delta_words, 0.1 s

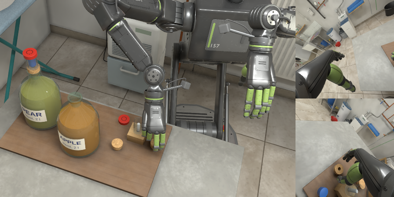R 97 963 681, -1 100 0, 8 0 -100, 59, tips 15 10 124, 24 84 125, 6 84 125, -10 40 66, -21 39 60. L 321 707 647, 0 100 0, 1 0 100, 96, tips 15 12 123, 21 -106 124, 4 -106 125, -13 -107 122, -28 -104 102. Camera 1033, 5 75 66, 100 -7 0

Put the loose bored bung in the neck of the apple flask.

R left 1 down 4 near 1 tipaway 0 open 1t500500500i500500500m500500500r500500500l500500500 L right 0 tipaway 0
